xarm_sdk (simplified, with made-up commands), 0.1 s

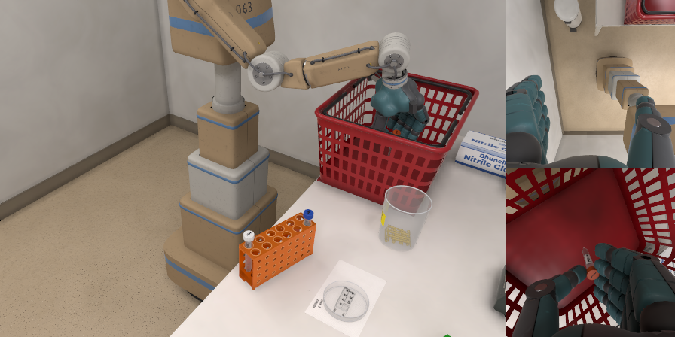R 657 -73 1041, 11 33 -94, 52 79 34, 12, tips 0 -20 179, 43 18 183, 14 18 183, -14 18 183, -43 18 183. L 281 339 1387, 0 0 -100, 0 -100 0, 156, tips 0 97 180, 43 -93 183, 14 -93 183, -14 -93 183, -43 -93 183. Camera 882 -1159 1617, -45 69 -57, 83 56 2
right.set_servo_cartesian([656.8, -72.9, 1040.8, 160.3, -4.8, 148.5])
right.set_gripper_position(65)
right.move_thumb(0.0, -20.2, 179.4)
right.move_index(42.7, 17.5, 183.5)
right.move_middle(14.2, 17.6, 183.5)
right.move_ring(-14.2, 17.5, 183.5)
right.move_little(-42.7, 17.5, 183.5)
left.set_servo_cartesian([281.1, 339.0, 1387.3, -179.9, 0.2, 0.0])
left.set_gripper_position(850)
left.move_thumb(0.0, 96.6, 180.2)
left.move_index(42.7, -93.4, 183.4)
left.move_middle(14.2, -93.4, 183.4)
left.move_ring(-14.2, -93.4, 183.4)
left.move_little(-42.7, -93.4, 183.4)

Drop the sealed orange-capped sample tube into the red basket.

right.set_servo_cartesian([655.7, -73.3, 1053.1, 160.1, -4.5, 148.5])
right.set_gripper_position(74)
right.move_thumb(0.0, -21.1, 179.4)
right.move_index(42.7, 18.3, 183.3)
right.move_middle(14.2, 18.3, 183.3)
right.move_ring(-14.2, 18.3, 183.3)
right.move_little(-42.7, 18.3, 183.3)
left.set_servo_cartesian([281.0, 339.0, 1387.3, -179.8, 0.2, 0.0])
